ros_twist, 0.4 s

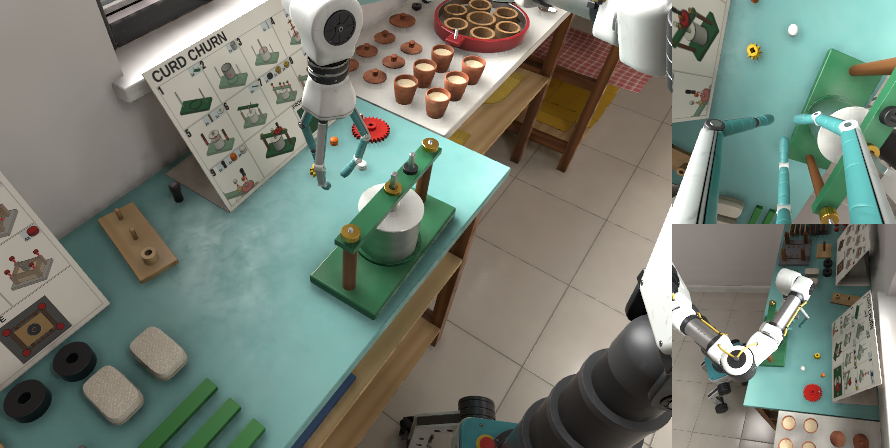R 469 -305 935, -1 0 -100, -79 61 1, 35, tips 0 -24 199, 20 12 199, -21 12 200. Base. Camera 370 333 1556, 9 -64 -76, -99 -14 0

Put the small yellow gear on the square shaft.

twist: {linear: {x: 0.066, y: -0.190, z: -0.113}, angular: {x: 0.00, y: 0.00, z: 0.53}}
gripper: {position: 0.035}
thumb: {thumb_x: 0.000, thumb_y: -0.003, thumb_z: 0.001}
index: {index_x: 0.005, index_y: 0.004, index_z: 0.004}
middle: {middle_x: -0.007, middle_y: 0.003, middle_z: 0.002}
cmd_vel: {linear: {x: 0.000, y: 0.000}, angular: {z: 0.000}}
